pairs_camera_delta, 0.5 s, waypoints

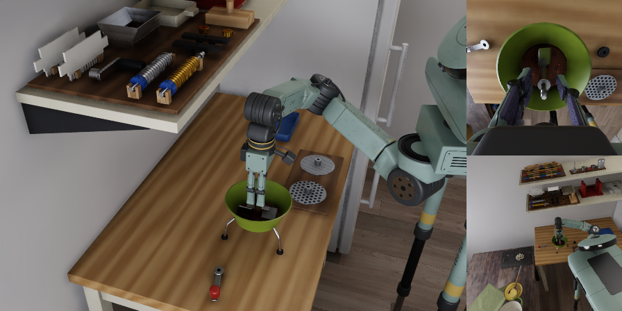R 66 95 1254, -1 82 57, 32 -54 78, 44. Base. Camera 945, 0 -82 -57

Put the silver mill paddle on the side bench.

position x=+0 y=+0 z=+0 rotation rx=-0.1 ry=+0.0 rz=+0.0 grip=-40
